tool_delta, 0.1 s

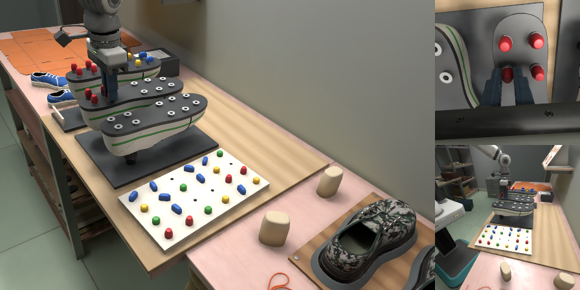R -222 395 722, 0 100 0, -63 0 77, 15. Camera 558, 5 59 81, 100 -9 0

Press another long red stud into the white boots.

R500500500500500500515
